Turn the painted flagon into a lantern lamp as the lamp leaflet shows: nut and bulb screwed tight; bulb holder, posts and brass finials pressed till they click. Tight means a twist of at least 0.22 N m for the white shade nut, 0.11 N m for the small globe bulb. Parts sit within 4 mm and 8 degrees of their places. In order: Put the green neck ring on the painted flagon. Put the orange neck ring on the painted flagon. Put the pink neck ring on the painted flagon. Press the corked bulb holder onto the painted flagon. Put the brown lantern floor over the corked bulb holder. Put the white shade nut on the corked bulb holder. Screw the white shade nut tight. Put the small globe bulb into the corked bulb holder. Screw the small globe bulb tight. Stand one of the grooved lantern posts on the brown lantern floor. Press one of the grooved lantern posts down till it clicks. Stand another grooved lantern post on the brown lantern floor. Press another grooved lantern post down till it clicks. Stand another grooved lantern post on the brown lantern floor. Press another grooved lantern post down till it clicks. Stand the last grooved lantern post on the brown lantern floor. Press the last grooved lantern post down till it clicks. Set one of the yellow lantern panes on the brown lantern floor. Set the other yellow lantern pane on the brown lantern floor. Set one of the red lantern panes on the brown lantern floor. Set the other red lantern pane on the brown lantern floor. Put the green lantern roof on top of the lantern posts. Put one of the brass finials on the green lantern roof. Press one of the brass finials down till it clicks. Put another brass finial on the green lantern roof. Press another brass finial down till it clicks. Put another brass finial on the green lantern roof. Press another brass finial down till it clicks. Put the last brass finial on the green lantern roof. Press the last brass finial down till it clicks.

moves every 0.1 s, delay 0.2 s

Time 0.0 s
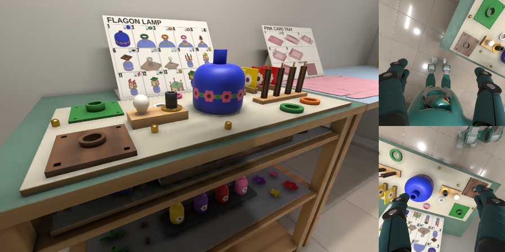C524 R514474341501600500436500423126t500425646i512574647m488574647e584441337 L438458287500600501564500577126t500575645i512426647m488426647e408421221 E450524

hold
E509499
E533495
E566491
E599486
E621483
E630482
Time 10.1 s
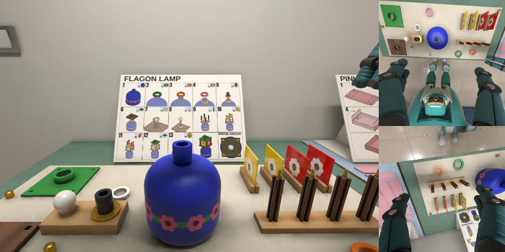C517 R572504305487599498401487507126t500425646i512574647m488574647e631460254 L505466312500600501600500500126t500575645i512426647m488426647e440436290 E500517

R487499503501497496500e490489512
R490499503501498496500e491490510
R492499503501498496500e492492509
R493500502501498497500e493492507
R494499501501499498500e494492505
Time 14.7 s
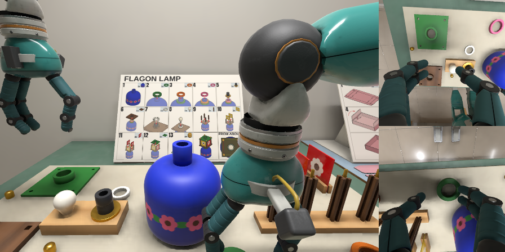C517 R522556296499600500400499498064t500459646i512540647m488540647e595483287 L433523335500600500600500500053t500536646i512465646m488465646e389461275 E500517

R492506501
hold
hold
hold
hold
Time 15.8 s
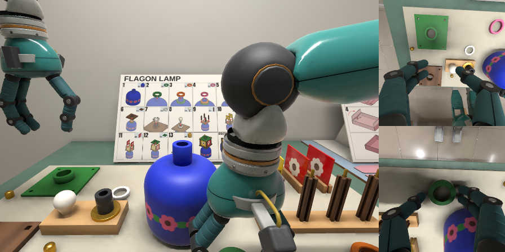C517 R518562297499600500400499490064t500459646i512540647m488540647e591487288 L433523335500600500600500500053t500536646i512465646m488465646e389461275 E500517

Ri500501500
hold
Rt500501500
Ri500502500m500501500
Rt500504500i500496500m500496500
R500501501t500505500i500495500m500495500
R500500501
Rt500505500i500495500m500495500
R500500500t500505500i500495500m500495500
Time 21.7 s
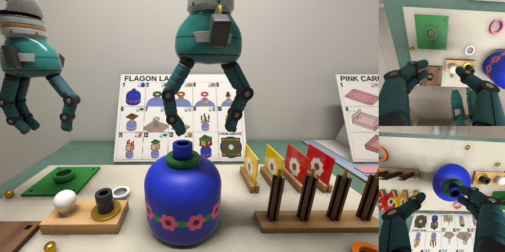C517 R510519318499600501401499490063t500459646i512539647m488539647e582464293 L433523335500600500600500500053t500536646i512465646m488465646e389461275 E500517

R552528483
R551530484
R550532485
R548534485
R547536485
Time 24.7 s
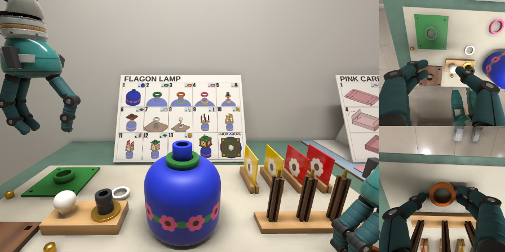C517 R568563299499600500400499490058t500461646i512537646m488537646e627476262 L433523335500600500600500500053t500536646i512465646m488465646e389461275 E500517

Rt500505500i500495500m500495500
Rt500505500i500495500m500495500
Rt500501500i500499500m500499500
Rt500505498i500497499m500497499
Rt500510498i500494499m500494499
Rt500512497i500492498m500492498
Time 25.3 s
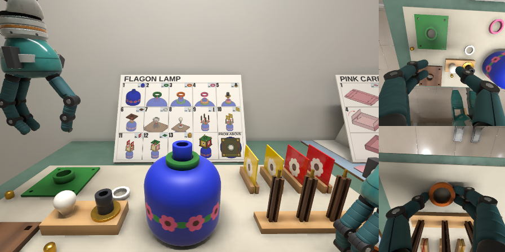C517 R568563299500600500400500490047t500467646i512531647m488531647e627476262 L433523335500600500600500500053t500536646i512465646m488465646e389461275 E500517

R500499500
R499490500t500511497i500490498m500491498
R498478501
R493464503t500511498
R487453505
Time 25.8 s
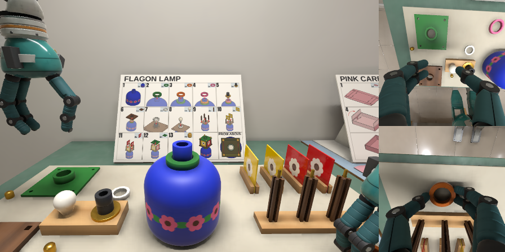C517 R568561299499600499400499490045t500468645i512531646m488530646e627476262 L433523335500600500600500500053t500536646i512465646m488465646e389461275 E500517

R477448507
R469449510
R460455513e475486529
R455462515
R450468516
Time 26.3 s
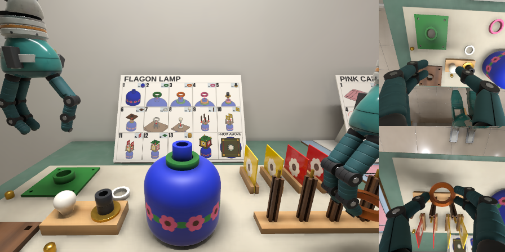C517 R559537302500600500401500490045t500468645i512531646m488530646e623467266 L433523335500600500600500500053t500536646i512465646m488465646e389461275 E500517

R447473517
R445480517
R443485518e449495529
R442490519e446495525
R443495519e445498521
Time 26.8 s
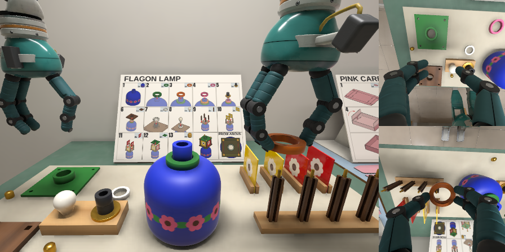C517 R532521311500600499401500490045t500468645i512531646m488530646e602463285 L433523335500600500600500500053t500536646i512465646m488465646e389461275 E500517

R448503517e449503516
R455509514e455506511
R470511510501500501500
R485512505
R495508502
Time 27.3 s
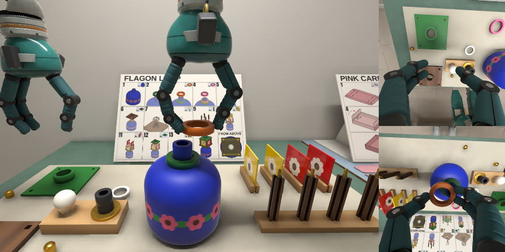C517 R503520320500600499401500490045t500468645i512531646m488530646e573463295 L433523335500600500600500500053t500536646i512465646m488465646e389461275 E500517

hold
hold
hold
hold
R501502500
R501505500
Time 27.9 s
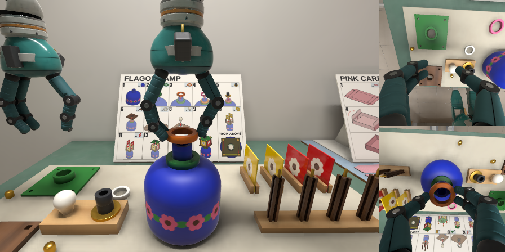C517 R499523322499600500400499490045t500468645i512531646m488530646e569465296 L433523335500600500600500500053t500536646i512465646m488465646e389461275 E500517

R501508499
R500509499
R500510500
R500512500
R500512500
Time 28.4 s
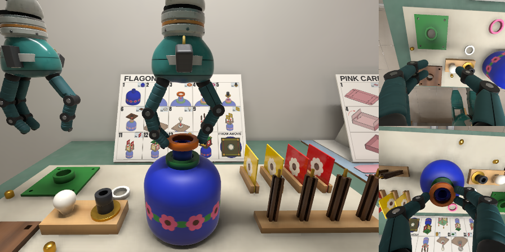C517 R499526321499600500401499490045t500468645i512531646m488530646e570466296 L433523335500600500600500500053t500536646i512465646m488465646e389461275 E500517

R500510500
R500505500
R500502500
hold
hold
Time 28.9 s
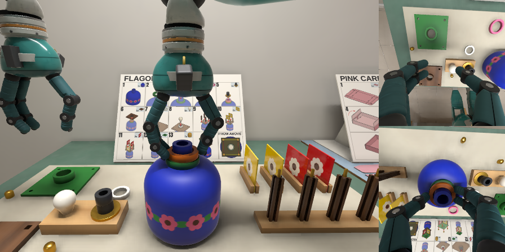C517 R499531322499600500400499490045t500468645i512531646m488530646e570469296 L433523335500600500600500500053t500536646i512465646m488465646e389461275 E500517

R500500500t500508498i500493499m500494499 L508502504
R500499500t500503500i500498500m500498500 L518506510
Rt500499500i500501500m500501500 L531515516
R500498501t500498500i500502500m500502500 L541524521500500501500
R500491500500502500500t500497500i500503500m500503500 L547530523
R502482500500505500500t500496500i500504500m500504500 L548532524
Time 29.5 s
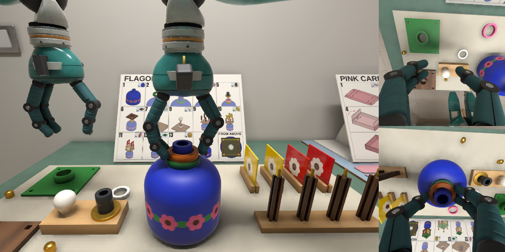C517 R499531322499600500400499490048t500467646i512532647m488531647e570469296 L443528340500600500600500500053t500536646i512465646m488465646e395464281 E500517

R513476499500511500500t500496500i500504500m500504500 L548533524
R526476498500518500500m500504500 L548534524
R542481497500523500500e539486491 L547534523
R553489497500524500500e548488486 L543532522501500501500
R559496496499523500500 L535525518
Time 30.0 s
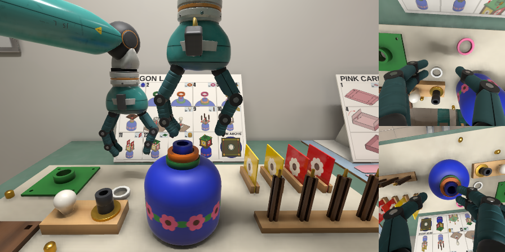C517 R507520321499600500401499511057t500462646i512536647m488536646e575465295 L469545353499600499600501500053t500536646i512465646m488465646e422475294 E500517

R561501495499521500500 L526519513
R561505495500514499500 L513510508
R561506496500506499500
R559508496
R556509496499501500500e537497469
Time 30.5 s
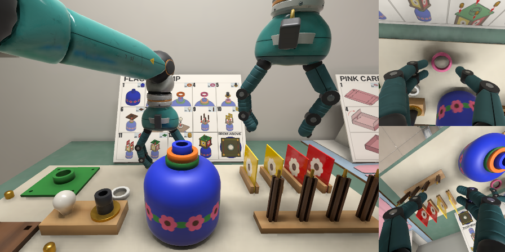C517 R539520319500600501410500545058t500462646i512536647m488537646e602462284 L482556360499600499600501501053t500536646i512465646m488465646e451484295 E500517

R545508497e527496474 L500501500
R532506497
R517503499
hold
R500500500
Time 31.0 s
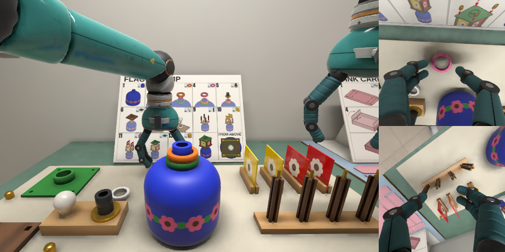C517 R563524317499600500411499546058t500462646i512536647m488537646e620461270 L482556360499600500600501501053t500536646i512465646m488465646e451484294 E500517

hold
R500500500 L500500500
L500507501
L500515501
L501516501
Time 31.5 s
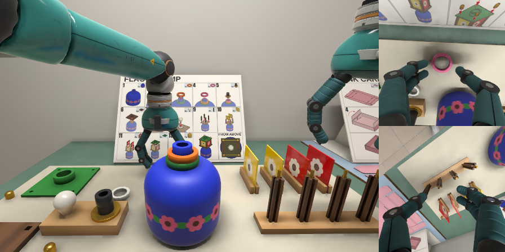C517 R564524317500600500411500546058t500462646i512536647m488537646e621461269 L482556361499600500600501501053t500536646i512465646m488465646e451484294 E500517

L501511501e507507498
L500506500e500504500
hold
hold
hold
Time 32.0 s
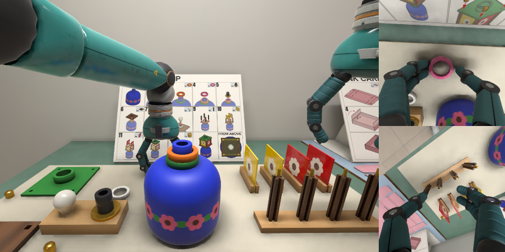C517 R564524317500600500411500546058t500462646i512536647m488537646e621461269 L483562361499600500600501501054t500536645i512465646m488465646e456487293 E500517

L499500501500500500500t500497500i500503500m500503500
L499499501500500499500t500495500i500505500m500505500
hold
Lt500495500i500505500m500505500
Lt500495500i500505500m500505500
Lt500495500i500505500m500505500
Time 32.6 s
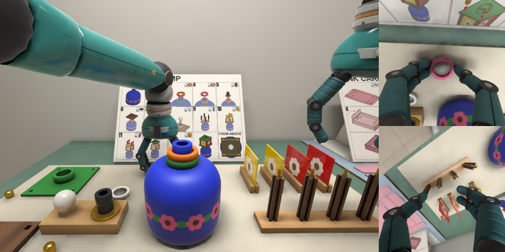C517 R564524317500600500411500546058t500462646i512536647m488537646e621461269 L482562361500600500600500501047t500533645i512469647m488469647e455487293 E500517

Lt500499500i500501500m500501500
Lt500495499i500503499m500503499
Lt500491497i500506498m500506498
L500499500t500488497i500508498m500509498
L500491500
L500479499t500489497i500508498m500509498
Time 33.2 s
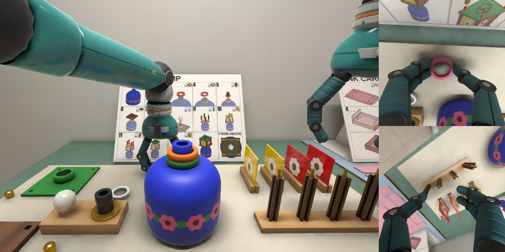C517 R564524317500600500411500546058t500462646i512536647m488537646e621461269 L482562361500600500600500500041t500530645i512472646m488471646e455487293 E500517

L502465495
L504454489
L507449481
L510449473
L514452466
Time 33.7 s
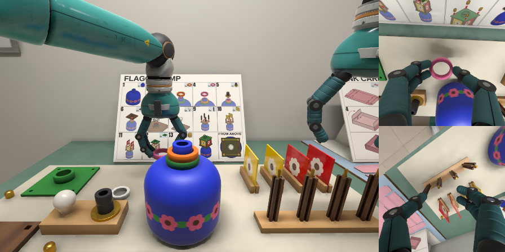C517 R564524317500600500411500546058t500462646i512536647m488537646e621461269 L484545358500600501600500500040t500529645i512472646m488471646e444479296 E500517

L516457461
L518464456
L519471454
L518483455
L516494460
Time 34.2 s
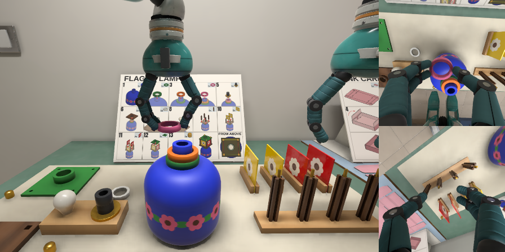C517 R564524317500600500411500546058t500462646i512536647m488537646e621461269 L492522337500600501600500500040t500529645i512472646m488471646e431465296 E500517

L510504474
L506509488
L502508496
hold
L500500500
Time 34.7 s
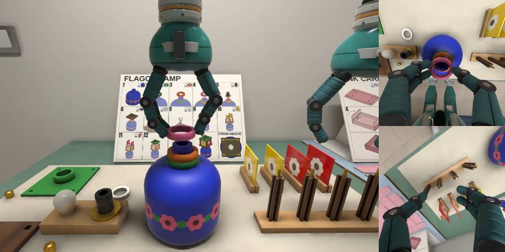C517 R564524317500600500411500546058t500462646i512536647m488537646e621461269 L498521323500600501600500500040t500529645i512472646m488471646e429463295 E500517

hold
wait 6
L501502500
L502505501
L501508501
L500509500
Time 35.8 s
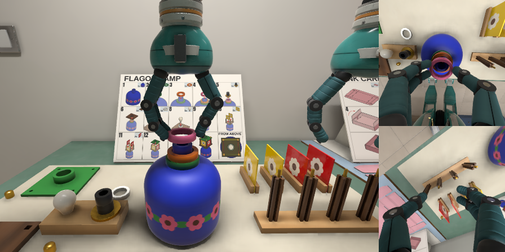C517 R564524317500600500411500546058t500462646i512536647m488537646e621461269 L498522323500600500600500500040t500529645i512472646m488471646e429464295 E500517

L500510499
L500509500
L500506500
hold
hold
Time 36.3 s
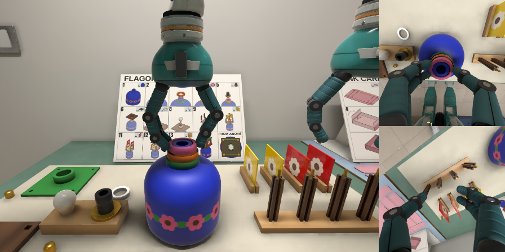C517 R564524317500600500411500546058t500462646i512536647m488537646e621461269 L498527323500600500600500500040t500529645i512472646m488471646e429466295 E500517

hold
Lt500495499i500504499m500505499
L500499500t500499500i500501500m500501500
Lt500502500i500498500m500498500
L500498500t500502500i500497500m500497500
L500491500t500503500i500496500m500496500
L498483500t500504500i500496500m500496500
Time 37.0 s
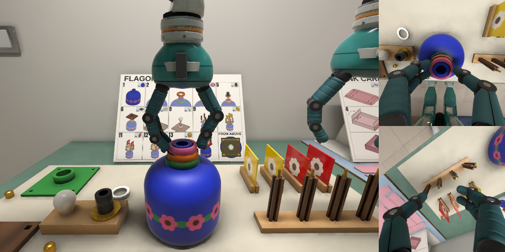C517 R564524317500600500411500546058t500462646i512536647m488537646e621461269 L498527323500600500600500500043t500531645i512471646m488470647e429466295 E500517

L489479500
L478481499i500497500
L462491497
L450504496499500500500
L447518496
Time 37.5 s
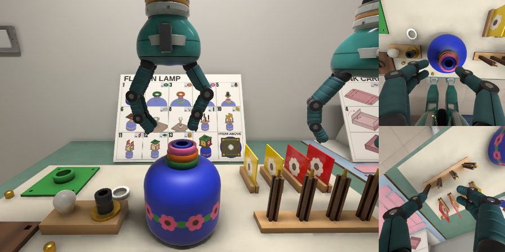C517 R564524317500600500411500546058t500462646i512536647m488537646e621461269 L492518323500600501600500500051t500535645i512467646m488466647e425462294 E500517

L450529496e458510482
L459540496e467514484
L471544497
L483540498
L493529499
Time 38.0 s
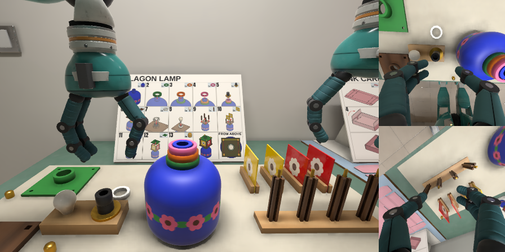C517 R564524317500600500411500546058t500462646i512536647m488537646e621461269 L466532320500600500600500500052t500535645i512466646m488466647e402466286 E500517

L498515500
L500505500
hold
hold
hold
L500502500t500495500i500508500m500505500
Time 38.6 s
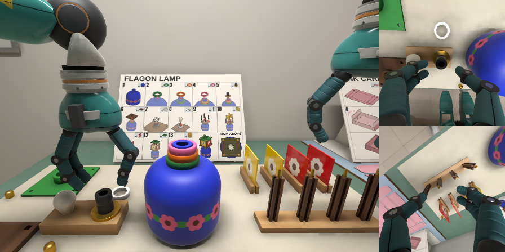C517 R564524317500600500411500546058t500462646i512536647m488537646e621461269 L463543320500600500600500500052t500535645i512466646m488466647e400473284 E500517

L500505500i500510500
L500506500t500495500i500505500m500505500
L501506501t500495500i500505500m500505500
L501506501t500495500m500505500
L501506500501500499500t500498500i500500501m500501500
L500506500t500496499i500503499m500503499
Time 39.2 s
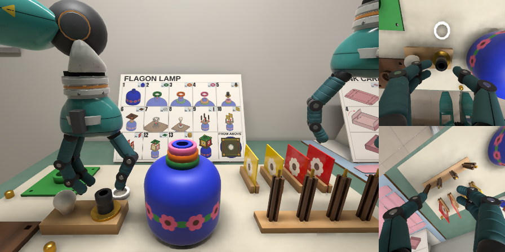C517 R564524317500600500411500546058t500462646i512536647m488537646e621461269 L463545320500600500600500500041t500530645i512473646m488471647e400474284 E500517

L499507500500500500500t500498500i500501500m500502500
L500511500t500496499i500503499m500503499
L501515500t500493498i500505499m500506499
L500517500t500501500i500499500m500499500
L500515500t500502501i500499501m500499501
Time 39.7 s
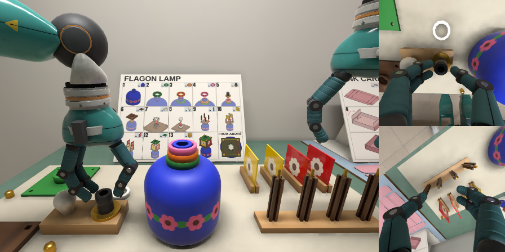C517 R564524317500600500411500546058t500462646i512536647m488537646e621461269 L463549320500600500600500500032t500525645i512476646m488475646e400476284 E500517

L500509500m500498501
hold
L500501500
Li500499500
hold
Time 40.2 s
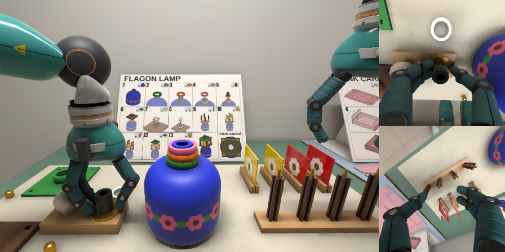C517 R564524317500600500411500546058t500462646i512536647m488537646e621461269 L463555320500600500600500500032t500525645i512476646m488476646e401479284 E500517

hold
L500500500t500495500i500504500m500505500
hold
Lt500495500i500504500
Lt500495500i500504500m500505500
Lt500495500i500504500m500505500
L500500500t500501500i500504500m500500501
Lt500495498i500503499m500503499
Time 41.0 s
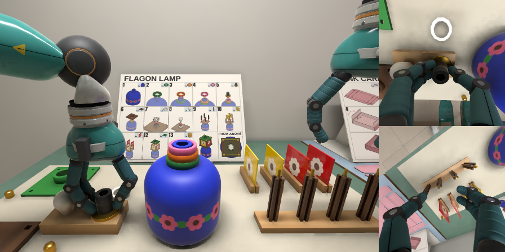C517 R564524317500600500411500546058t500462646i512536647m488537646e621461269 L463555320500600500600500500022t500519646i512480647m488480647e401479284 E500517

Lt500487495i500508497m500509497
Lt500479491i500514495m500515494
L500499500t500479490i500515494m500516493
L500493500t500479490i500516494m500517493
L500484500t500480491
L500477500
L501470500
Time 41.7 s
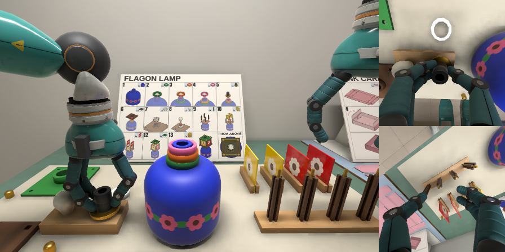C517 R564524317500600500411500546058t500462646i512536647m488537646e621461269 L463553320500600500600500500018t500517645i512482646m488481646e401479284 E500517

L506458500
L512448499
L523445498e515471508
L533449497e525473512
L544457496e535479516
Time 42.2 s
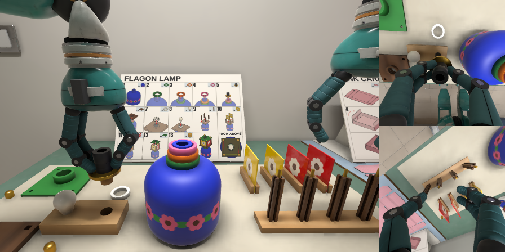C517 R564524317500600500411500546058t500462646i512536647m488537646e621461269 L467532320501600500600499500018t500517645i512482646m488481646e401469285 E500517

L550468495e541485517
L551480495
L546489495
L532500496
L516505498
